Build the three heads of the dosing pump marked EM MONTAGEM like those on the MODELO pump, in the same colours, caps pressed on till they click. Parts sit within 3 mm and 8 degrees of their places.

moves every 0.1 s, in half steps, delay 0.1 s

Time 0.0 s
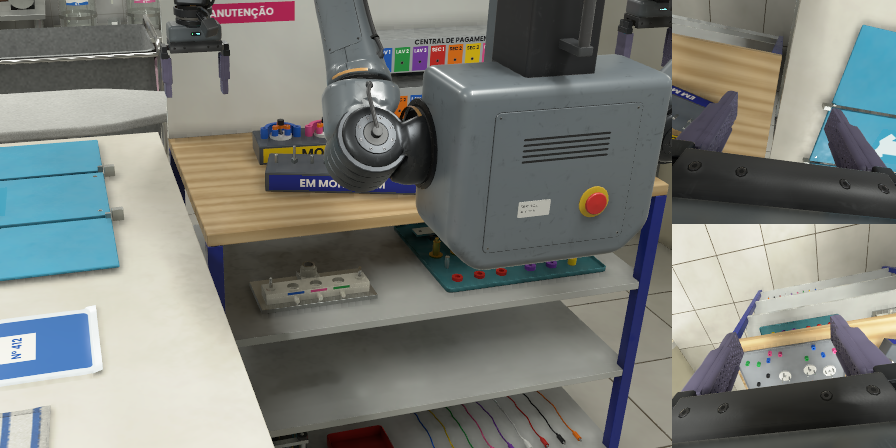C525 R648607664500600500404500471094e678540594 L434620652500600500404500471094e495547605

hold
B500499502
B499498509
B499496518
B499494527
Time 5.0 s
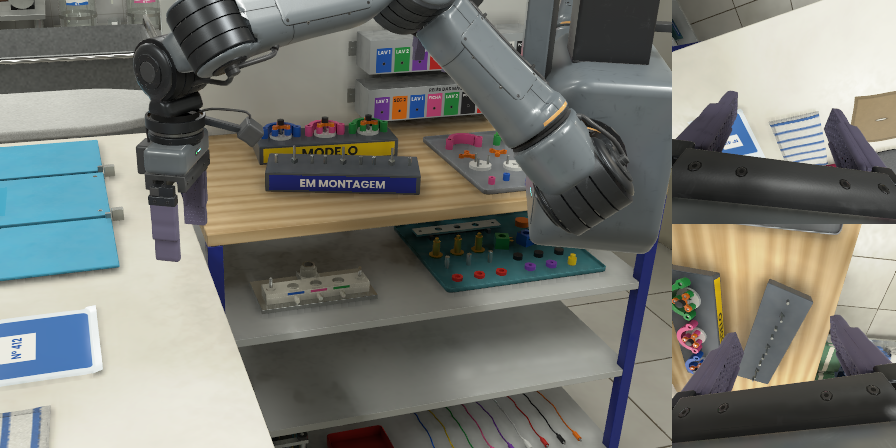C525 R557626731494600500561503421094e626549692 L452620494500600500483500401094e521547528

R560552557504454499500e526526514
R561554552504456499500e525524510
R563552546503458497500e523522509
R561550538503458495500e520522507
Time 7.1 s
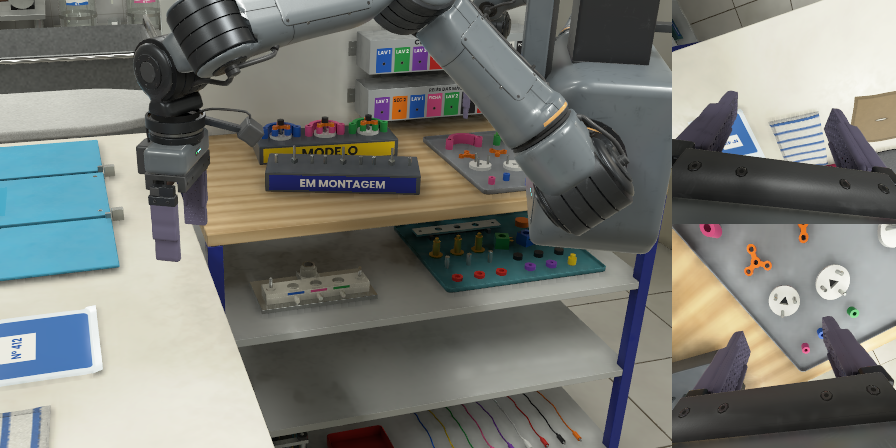C525 R590666751500600500599500486066e637567701 L452620494500600500483500401094e521547528

R500586500
R500566500
R500540500
R500518500
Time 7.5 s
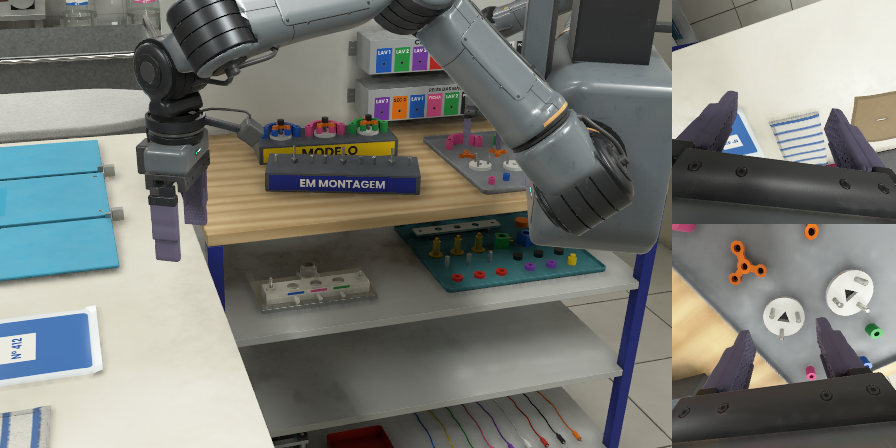C525 R590681751500600500599500486066e636573705 L452620494500600500483500401094e521547528

hold
hold
hold
R500512500
R500526500
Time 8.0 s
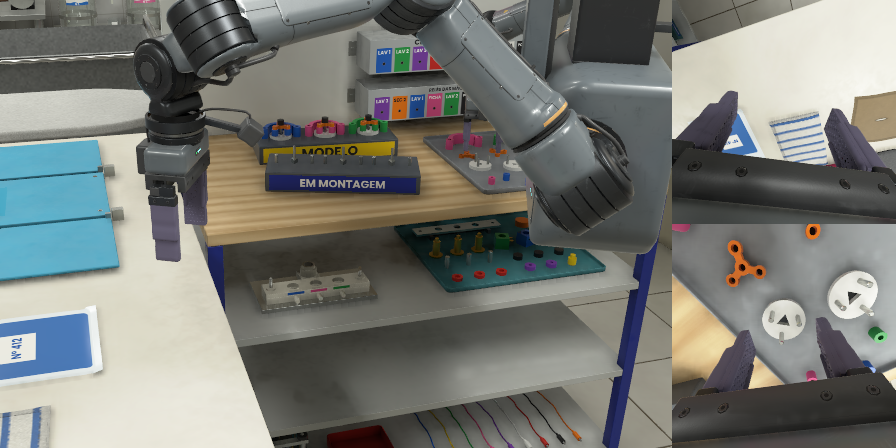C525 R590682751500600500599500486066e636574706 L452620494500600500483500401094e521547528

R501536498
R502540500
R500534500
R500522500
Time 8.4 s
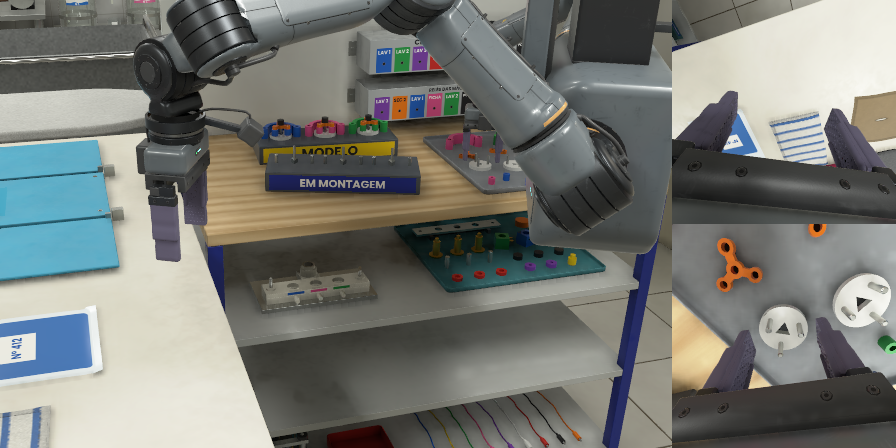C525 R590690751500600500599500486066e634577708 L452620494500600500483500401094e521547528

R500510500
R500504500
hold
R500500500500500500483
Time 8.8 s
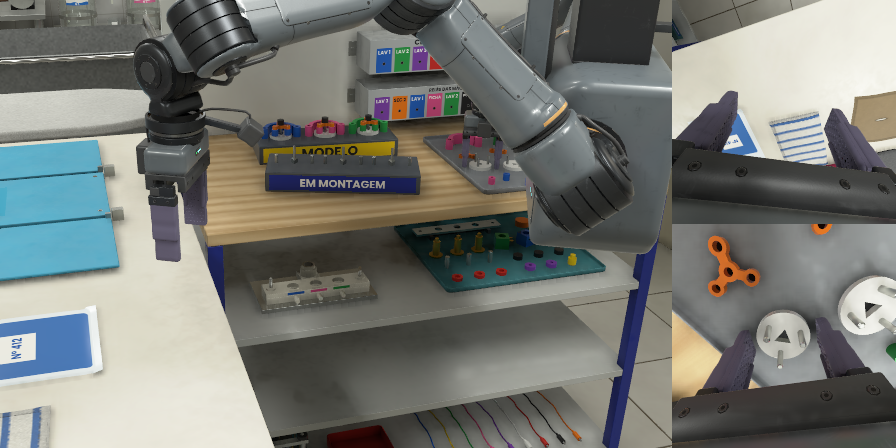C525 R590692751500600500599500486066e634578708 L452620494500600500483500401094e521547528

hold
hold
hold
hold
hold
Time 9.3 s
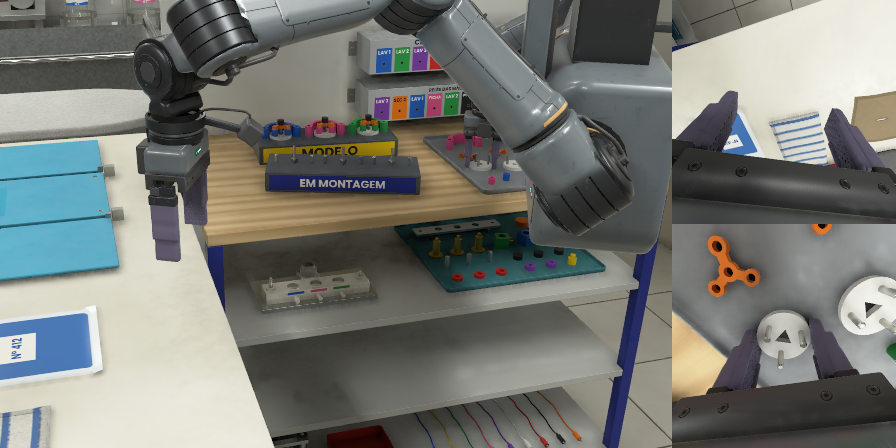C525 R590692751500600500599500486053e634578708 L452620494500600500483500401094e521547528

R500500500500500500495
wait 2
R500482500
R498460500
R483436496500502500500
R463422491500506500500
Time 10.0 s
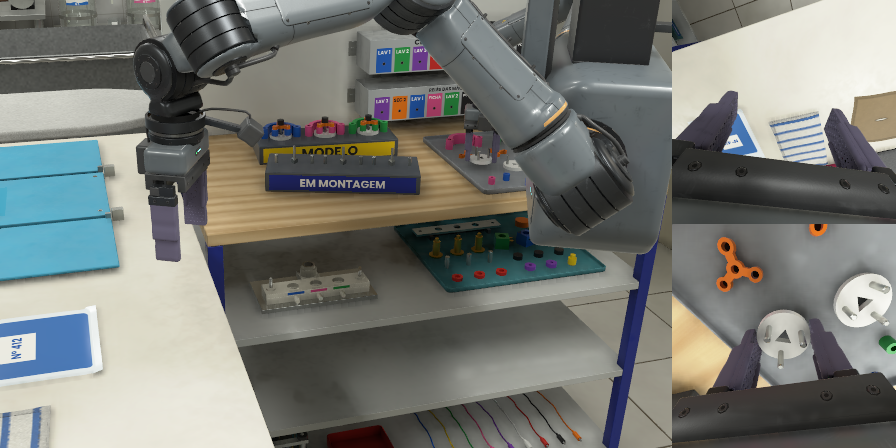C525 R589684750500600500599500485053e635574706 L452620494500600500483500401094e521547528

R434432484498510500500
R412452477498514500500
R400464474500516500500
R398466474500516500500
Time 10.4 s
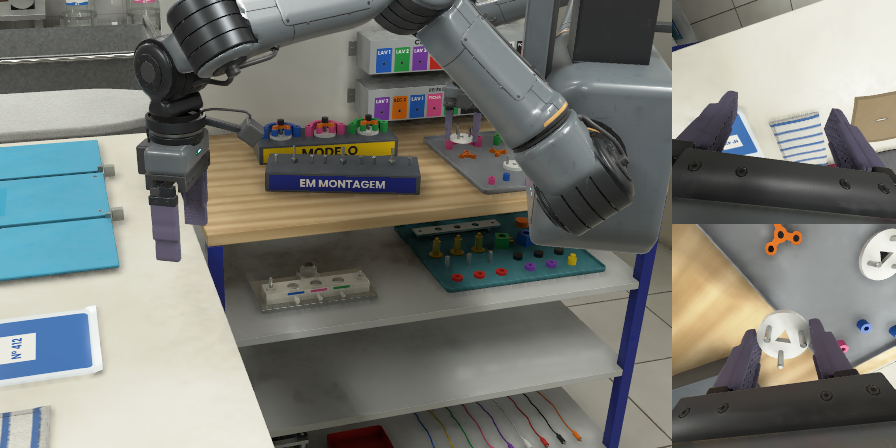C525 R571672746500600500597500476053e630574709 L452620494500600500483500401094e521547528

R398472474500516500500e436506525
R398480474500516500500e422486516
R394488472498516500500e417494515
R392492472500516502500e418512517
